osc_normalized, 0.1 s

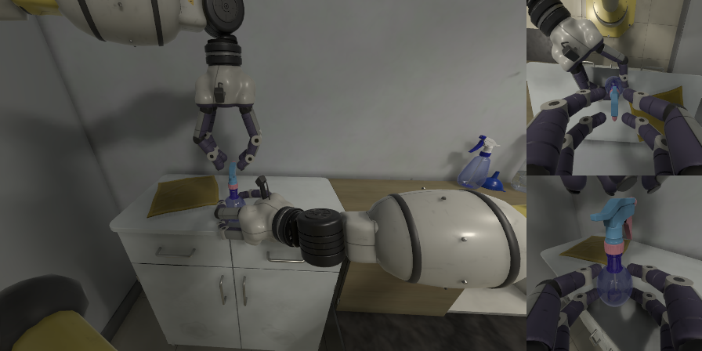R 586 354 45, 38 86 -35, 92 -40 0, 51, tips 30 -38 234, 29 39 234, -29 45 234, -29 -44 234. L 591 358 219, -1 0 -100, -46 89 0, 35, tips 30 30 234, 29 -31 234, -29 -30 234, -29 30 234. Camera 164 41 431, 80 40 -45, 45 -89 0

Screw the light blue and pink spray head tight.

[0.000, 0.000, 0.000, 0.000, 0.000, 0.000, 0.64, 0.000, 0.000, 0.000, 0.000, 0.000, 0.000, 0.000, 0.000, 0.000, 0.000, 0.000, 0.000, 0.000, -0.001, -0.053, 0.000, 0.000, 0.000, 0.73, 0.000, 0.000, 0.000, 0.000, 0.000, 0.000, 0.000, 0.000, 0.000, 0.000, 0.000, 0.000]
